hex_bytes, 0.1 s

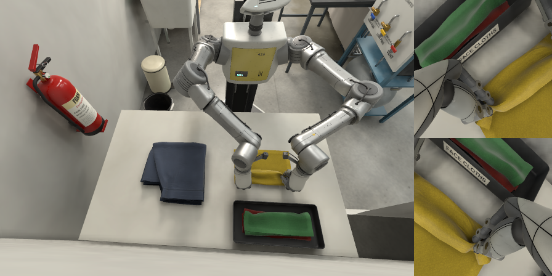R 133 884 285, 2 88 47, 3 47 -88, 0, tips 17 40 135, 27 54 136, 6 54 136, -11 52 131. L 324 883 275, 2 88 47, 17 -46 87, 0, tips 16 -38 135, 27 -52 135, 7 -54 136, -11 -51 132. Base. Camera 919, -4 87 49, 100 4 0

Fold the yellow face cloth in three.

8097EC7FD800800800FFF7E672683381A8B38278008A681A80088080080B81480B800800800FFF7E68CD83382674083380076781980078080D800800800
